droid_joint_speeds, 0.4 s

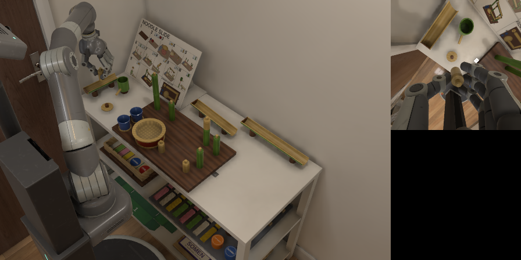R joints -68 37 -24 68 -18 93 71, 457 504 227, 5 -7 -100, 61 -79 9, 23, tips 0 -22 175, 30 18 177, 0 25 178, -30 18 177. Torso joints 641. Base. Camera -287 -853 1371, 49 50 -71, 71 -70 0

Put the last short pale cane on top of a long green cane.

[0.19, -0.25, -0.14, 0.29, 0.00, -0.07, -0.34, 0.94, 0.000, -0.008, 0.005, 0.000, 0.004, 0.001, 0.000, 0.003, 0.003, 0.000, 0.004, 0.000, 0.000, 0.000, 0.000, 0.000]
